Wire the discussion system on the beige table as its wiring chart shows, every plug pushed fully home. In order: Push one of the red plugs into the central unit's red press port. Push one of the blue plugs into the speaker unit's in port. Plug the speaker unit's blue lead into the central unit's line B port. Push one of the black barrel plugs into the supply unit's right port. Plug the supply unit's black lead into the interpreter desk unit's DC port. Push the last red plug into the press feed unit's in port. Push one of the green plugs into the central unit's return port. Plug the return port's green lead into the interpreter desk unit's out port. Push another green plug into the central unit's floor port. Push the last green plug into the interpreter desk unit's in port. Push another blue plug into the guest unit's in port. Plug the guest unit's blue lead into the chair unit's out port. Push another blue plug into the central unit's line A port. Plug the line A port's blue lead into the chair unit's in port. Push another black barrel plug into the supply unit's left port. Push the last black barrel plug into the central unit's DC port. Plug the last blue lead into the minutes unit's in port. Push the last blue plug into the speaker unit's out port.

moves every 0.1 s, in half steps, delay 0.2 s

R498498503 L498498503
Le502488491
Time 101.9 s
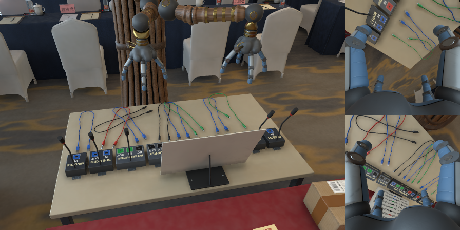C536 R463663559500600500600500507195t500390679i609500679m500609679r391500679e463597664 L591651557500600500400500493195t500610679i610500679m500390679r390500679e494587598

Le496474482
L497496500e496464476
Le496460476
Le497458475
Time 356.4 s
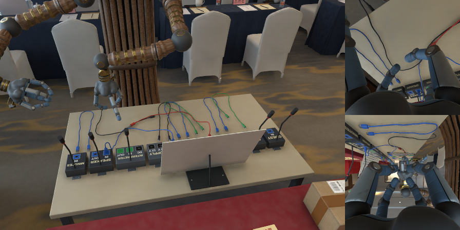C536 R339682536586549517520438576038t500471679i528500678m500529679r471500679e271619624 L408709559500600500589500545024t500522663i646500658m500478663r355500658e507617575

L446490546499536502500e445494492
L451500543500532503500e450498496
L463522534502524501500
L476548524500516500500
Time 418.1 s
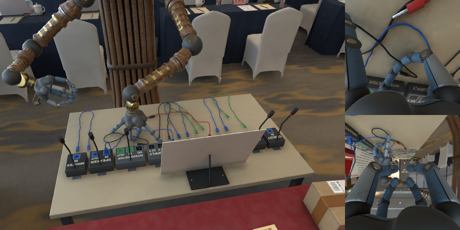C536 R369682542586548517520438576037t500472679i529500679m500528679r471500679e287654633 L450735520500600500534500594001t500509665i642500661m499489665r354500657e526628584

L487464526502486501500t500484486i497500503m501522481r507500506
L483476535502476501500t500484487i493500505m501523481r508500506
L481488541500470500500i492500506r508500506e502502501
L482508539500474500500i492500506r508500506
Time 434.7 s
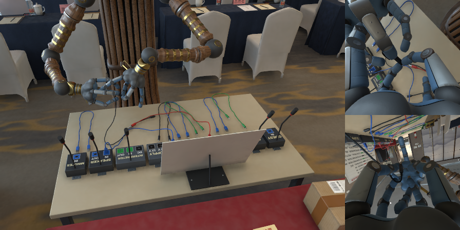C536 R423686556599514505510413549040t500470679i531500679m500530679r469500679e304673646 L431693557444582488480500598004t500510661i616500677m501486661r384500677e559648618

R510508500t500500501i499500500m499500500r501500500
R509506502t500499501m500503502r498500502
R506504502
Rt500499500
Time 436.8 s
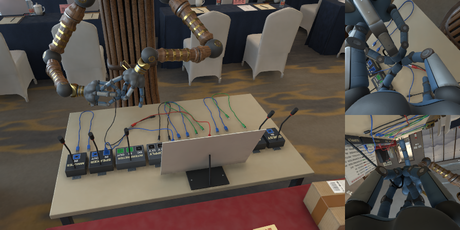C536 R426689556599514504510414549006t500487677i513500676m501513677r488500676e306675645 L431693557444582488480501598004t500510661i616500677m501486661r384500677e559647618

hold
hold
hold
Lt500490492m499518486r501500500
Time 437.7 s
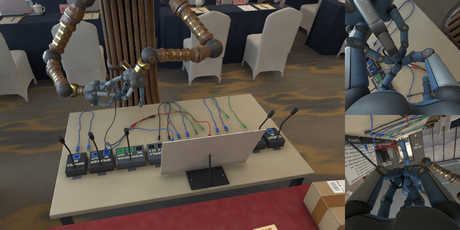C536 R426689556599514504510414549006t500487677i513500676m501513677r488500676e306675645 L431693557444582488480501598008t500512662i616500677m501484662r383500677e559647618

Lt500503500m500498500
Lt500503500m499498500
L502496504t500505500i504500498m499496500r497500498
L511482509t500506501i516500491m499496501r484500491
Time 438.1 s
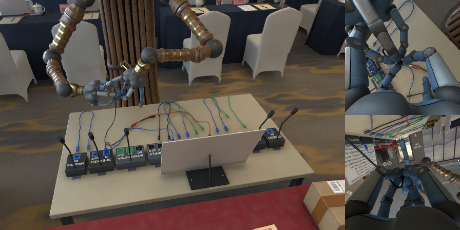C536 R426688556599514504510414549006t500487677i513500676m501513676r488500676e306675645 L431693557444582488480500598013t500515661i616500677m501482662r383500677e559647618

R500498503502502501500e494494495 L519470515t500505501i517500490r480500488e519482505
R502496504512508504500e471478495 L520466523t500503501i516500490r484500490
R501498506521514506500e455464495 L515468532i515500489r486500490
R501498506523518506500t501524483i466499474e457464499 L512472540i512500491r490500492
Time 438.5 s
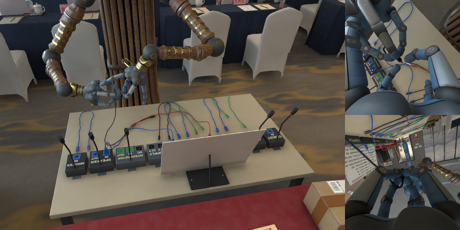C536 R426688556599515502512412545006t500487677i513500676m501513676r488500676e303672645 L434688560444582488480501598023t500521662i633500668m500479662r365500666e563645620

R501498506525518504500e457462497 L510474546i508500493r493500494
R501498506525518504500e455456490 L510474549
R501498506522518505500 L508476545i501500499r495500496
R499498504513510503500 L506486525i503500497
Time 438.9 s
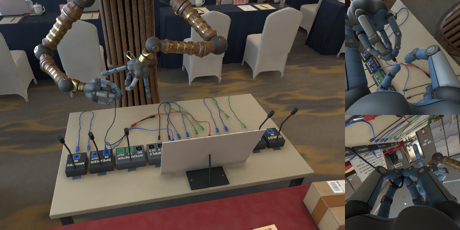C536 R426688556598519492521406526006t500487677i513500676m501513676r488500676e293663644 L436682570444582488480501598023t500521663i642500661m500478663r358500661e567644624

Li503500497r497500497
R502498501 Li505500496
Li503500497
L500498503
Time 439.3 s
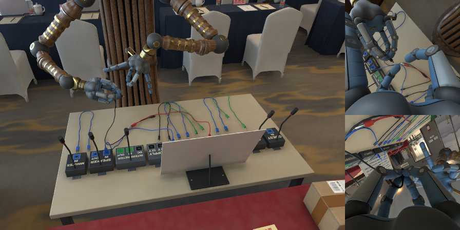C536 R426688556597521489523404519006t500487677i513500676m501513676r488500676e291661644 L437681572444582488480501598023t500521663i641500662m500478663r354500658e568644625

Li505500496
L499498504i503500497
hold
L500498503i505500496
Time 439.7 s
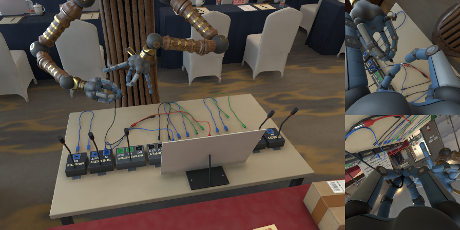C536 R426688557597521489523405519006t500487677i513500676m501513676r488500676e291661644 L437680572444582488480501598023t500521663i642500661m500478663r354500658e568644625

Li505500496
hold
Li503500497
hold
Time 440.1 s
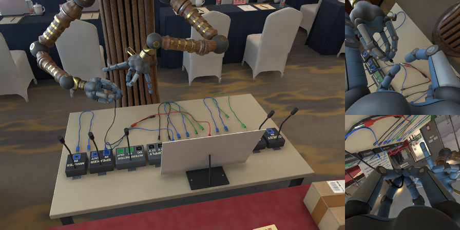C536 R426688557597521489523405519006t500487677i513500676m501513676r488500676e291661644 L436680573444582488480500598023t500521663i644500659m500478663r354500658e568644625

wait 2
Rt501524483i466498474m497465473r534502473
Rt501524483
R512500491504504508500t501524483 L525502504501502496500
R528502474508510519500t501524483e470442412 L565508505499504489500
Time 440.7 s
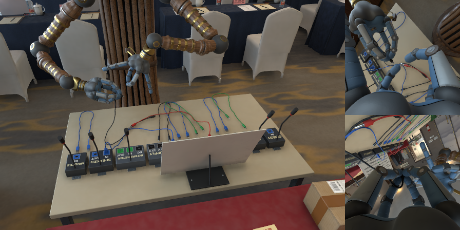C536 R426688557597521489523405519006t500487677i513500676m501513676r488500676e291661644 L436680573444582488480500598023t500521663i646500657m500478663r354500658e568644625

R536502467510512523500t501524483 L585512506498506486500
R534498470508510522500t501524483 L577510505500506487500
R531498474508510519500t501524483 L566508506501506488500e531466519
R529496477506510518500t501524483e504428398 L562508506500506487500e530464516
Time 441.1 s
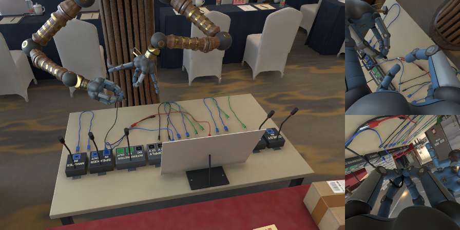C536 R431690551593534485536407511006t500487677i513499676m501513676r488500676e285646622 L450683573450586489484503599023t500521663i646500657m500478663r354500658e576638631

R529496477506510518500t502524483e520472432 L563510504500506487500e528468519
R530498475506510518500t502524483e534520463 L565508505500506487500e527470521
R532500472507512521500t502524483e546550480 L569508506500506487500e528468522
R534500466509516525500t502524483e559552467 L582512506501508486500e529464528
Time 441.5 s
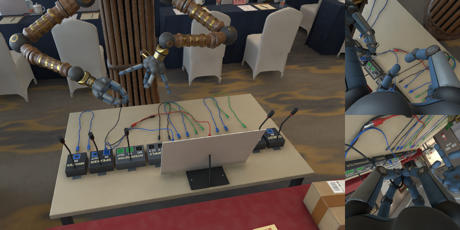C536 R437690545587546482548412504006t500487677i513499676m501513676r488500676e286637608 L463685574456590491488504599023t500521663i646500657m500478663r354500658e581632635

R542500459510518529500t502524483 L596514507501508483500e532458533
R546502458509520530500t502524483 L602514507500508480500e531456532
R548502456509520530500t502524482 L603514505500510480500e528456532
R545502456508520529500t502524482 L602514507502510481500e525458533
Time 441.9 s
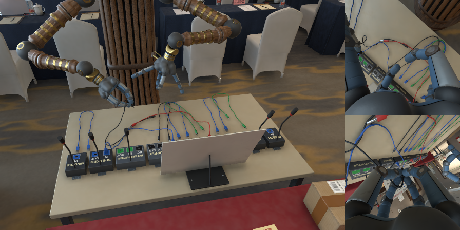C536 R446691536573564477564424491006t500487677i513499676m501513676r488500676e302646595 L484688575468594493495506600023t500521663i646500657m500478663r354500658e590622645

R545502459508520529500t502524483 L602516507502508481500e522460530
R546504458508522529500t502524483 L600514505502508481500e520460526
R546508455505522529500t502524483 L600514505502510481500e517460524
R547516450505520529500t502524483 L599514507502510481500e514462521
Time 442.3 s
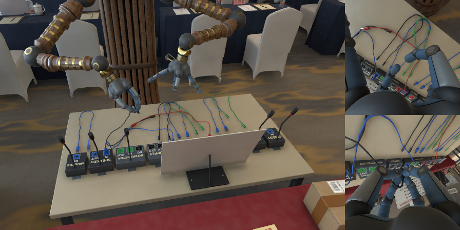C536 R455693526553580473576441475006t500487676i513499676m501513676r488500676e322643576 L508692576480598496503505600023t500521663i646500657m500478663r354500658e595613653

R545524446506520528500t502524483 L599514507502510481500e513468523
R544534441505520527500t502524483 L599514507502510481500e511468519
R542542437502520527500t502524483 L592512506504508482500e509470515
R537544440501520524500t502524483 L555506505501504488500e503480502
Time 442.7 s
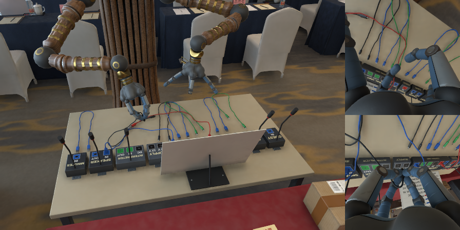C536 R465698513531590470582459460006t500487677i513499676m501513676r488500676e346636562 L531695577493600498512502599023t500521663i646500657m500478663r354500658e599605660

R531542448501516521500t502524483 L516500502e499494494
R518540458500510513500t502524483
R510536467499504504500t502524483
R502522484t502524483r535501473
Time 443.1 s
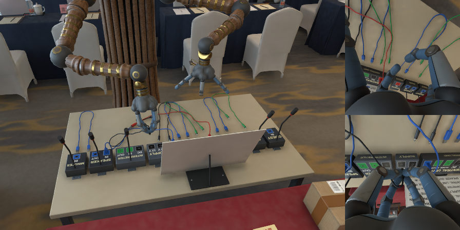C536 R473708500510595470582474448006t500487677i513499676m501513676r488500676e368633557 L542697577500600500515500599023t500521663i646500657m500478663r354500658e599603661

Rt502524483
Rt502524483
Rt502524483i466499473
R497500500t502524483
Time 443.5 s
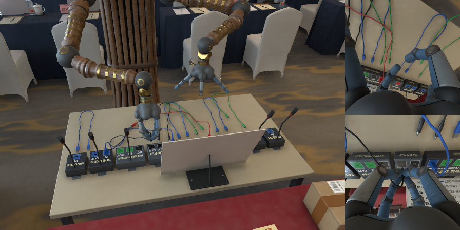C536 R473712497509595469581475448006t500487677i513499676m501513676r488500676e370633557 L541697577500600500515500599023t500521663i646500657m500478663r354500658e599603661

Rt502524483
Rt502524483 L497500500
Rt502524483 L496500499
Rt502524483
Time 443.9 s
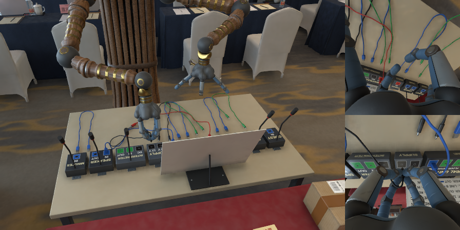C536 R473712497509595469582475448006t500487677i513499676m501513676r488500676e370633557 L541697577500600500515500599023t500521663i646500657m500478663r354500658e599603661

Rt502524483
Rt502524483
Rt502524483
R498502499t502524483
R499510494t502524483
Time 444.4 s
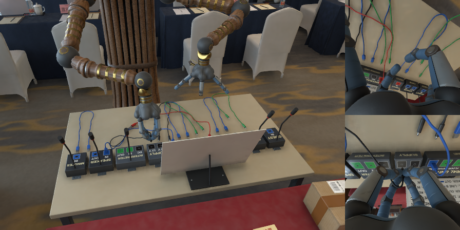C536 R473712497509595469582475448006t500487677i513499676m501513676r488500676e370633557 L541697577500600500515500599023t500521663i646500657m500478663r354500658e599603661

R499516492t502524483
R499518494t502524483
R498516496t502524483
R498514499t502524483
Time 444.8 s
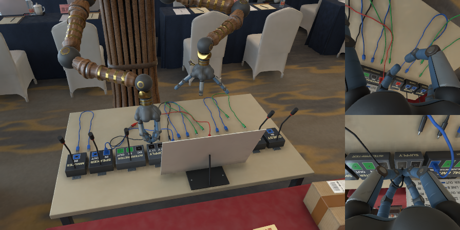C536 R474715495509595469582475448006t500487677i513499676m501513676r488500676e371635557 L541697577500600499515501599023t500521663i646500657m500478663r354500658e599603661

R497512500t502524483
R496512502t503524483m497466474
R498508503t503524483
Rt503524483
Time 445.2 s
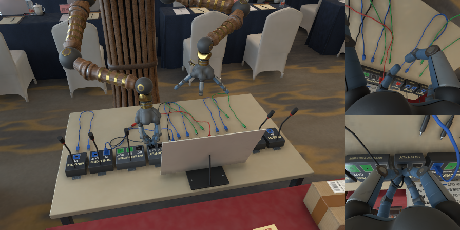C536 R474718494509595469582475448006t500487676i513500676m501513676r488500676e372636558 L541697577500600499515501599023t500521663i646500657m500478663r354500658e599603661

Rt503524483 L497498500
Rt503524483
Rt503524483
R498508503t503524483e510496497
R498514503t503524483
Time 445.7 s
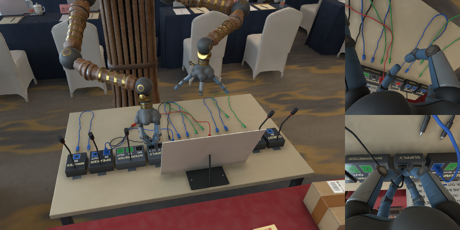C536 R474718494509595469582475448006t500487676i513500676m501513676r488500676e372636558 L541697577500600499515501599023t500521663i646500657m500478663r354500658e599603661

R498520503t503524483
R498524503t503524483i466499474r535500473
R498524503t503524483
Ri466500474m500465472r535500472
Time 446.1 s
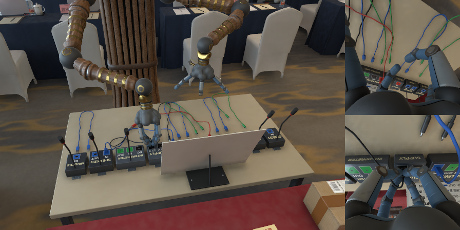C536 R474720494510595469581475448006t500487676i513500675m500513676r488500676e372636558 L541697577500600499515501599023t500521663i646500657m500478663r354500658e599603661

hold
hold
R499510502
R498504503t500518488i473500482m499472481r528500481
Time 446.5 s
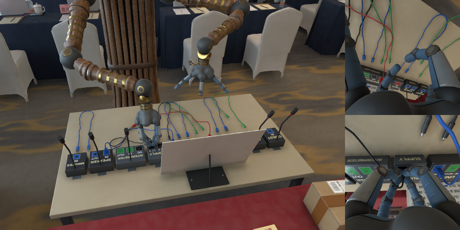C536 R473720494510595469581475448006t500487676i513500676m501513676r488500676e372636558 L541697577500600499515501599023t500521663i646500657m500478663r354500658e599603660

R498502503t500506496i490500494m500490494r510500494
Rt500499500i500500499m500501500r499500500
Rt500499500i501500500
Rt500499500i501500500m500501500r499500500
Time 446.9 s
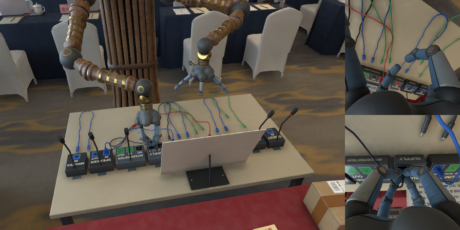C536 R474720494509595469582475448008t500486677i514500676m501514677r487500676e372636558 L541697577500600500515500599023t500521663i646500657m500478663r354500658e599603660

Rt500498500i502500500m500501500r499500500
Rt500498499m500502499r498500499
Rt500498499i502500499
Rt500499500i501500500
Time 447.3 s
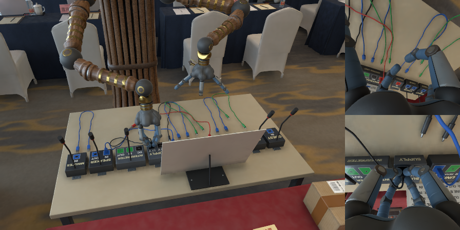C536 R474721495509595469582475448013t500484677i516500676m501516677r485500677e372636558 L541697577500600500515500599023t500521663i646500657m500478663r354500658e599603661

Rt500498501i501500501m500502501r498500501
R499494502t500494502i506500502m499506502r493500502
R498474506t500490502i510500502m499510502r489500502
R497452510i509500502m499509502r490500502
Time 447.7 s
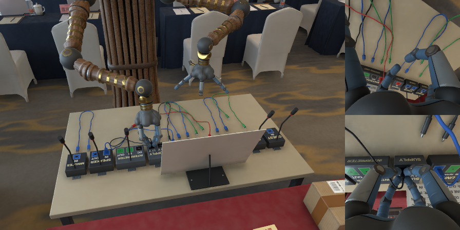C536 R474720495509595469582475448019t500480677i519500677m501519677r482500677e372636558 L541697577500600499515501599023t500521663i646500657m500478663r354500658e599603661

R492438517t500495501i506500502e486476489
R490434528i503500501e481474488
R489428540t500499500m500502500e479476488
R484430549500498500500
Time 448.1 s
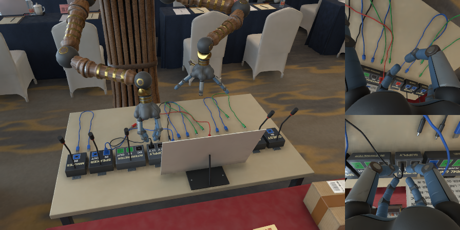C536 R473710497510595469581475448035t500472679i527500679m500527679r472500679e369633557 L541697577500600500515500599023t500521663i646500657m500478663r354500658e599603661

R473444553502486497500
R459462555506472492500
R451470553506468489500e414502516
R451472553504468488500 L489498501
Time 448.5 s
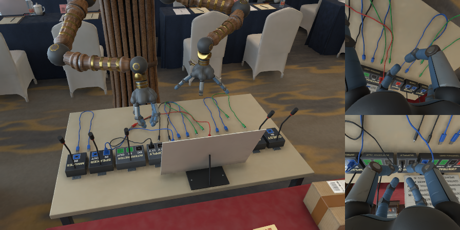C536 R469697508514594470585473454037t500472679i528500679m500529679r472500679e360630556 L541697577500600499515501599023t500521663i646500657m500478663r354500658e599603661

R453474550501466488500 L459504501500496500500
R454478545501466488500 L422510499500494500500
R450484537501466488500 L404512498501492498500e478530431
R448488530500466487500 L403510497501492498500e473530428
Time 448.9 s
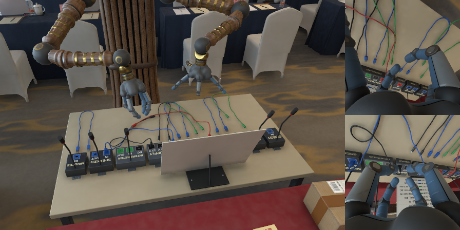C536 R458690521530593477591465479037t500472679i528500679m500529679r472500679e335631563 L532698577500600499512501599023t500521663i646500657m500478663r354500658e598607656

R448492528498468486500 L403510497500492500500e469534430
R451492527498468486500 L403510500500492500500e466534430
R452492526497468485500 L405510501500492500500
R450494524495470483500 L404512498499492502500
